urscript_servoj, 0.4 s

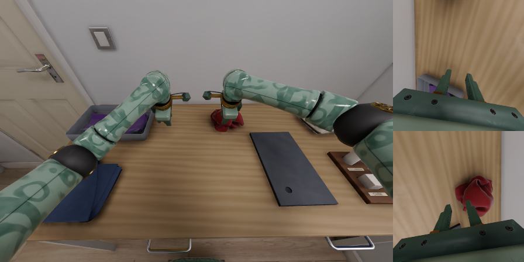R joints 94 25 -85 83 93 -95 -3, 637 -121 130, 37 0 -93, 93 1 37, 34. L joints 70 16 -48 86 81 -126 -1, 627 118 130, 37 1 -93, -93 0 -37, 34. Torso joints 261. Base. Head 0 46. Camera 180 0 516, 70 0 -72, 0 -100 0
servoj([1.6331, 0.4377, -1.4880, 1.4472, 1.6282, -1.6594, -0.0512]) # right
rq_move(177) # right
servoj([1.2130, 0.2784, -0.8370, 1.4993, 1.4133, -2.1938, -0.0195]) # left
rq_move(176) # left
set_torso([0.261])
set_base([0.000, 0.000, 0.0000])
set_head([-0.0013, 0.7998])

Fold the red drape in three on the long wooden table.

servoj([1.6247, 0.4172, -1.4660, 1.3411, 1.6111, -1.6247, -0.1512]) # right
rq_move(115) # right
set_base([0.000, 0.000, 0.0003])
